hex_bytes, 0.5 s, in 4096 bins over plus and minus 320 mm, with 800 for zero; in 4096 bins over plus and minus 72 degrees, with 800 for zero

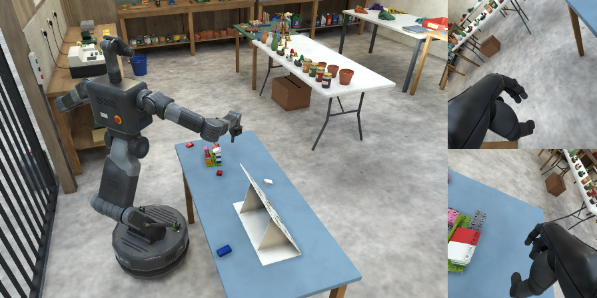R 28 1099 1732, -1 100 -7, 11 7 99, 36, tips 16 11 112, 15 82 113, 6 43 74, -10 40 66, -22 39 59. L -675 1088 2098, 0 100 0, -82 0 -57, 41, tips 15 -19 124, 24 -74 125, 6 -75 125, -10 -40 66, -21 -39 60. Base. Camera 1260, -1 56 83, 100 3 0

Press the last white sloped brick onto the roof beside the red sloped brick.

7807E480180383CBA29F080080080080080080080080080080080080080080080080080080080080080092A800800800800800800800800800800800800800800800800800800
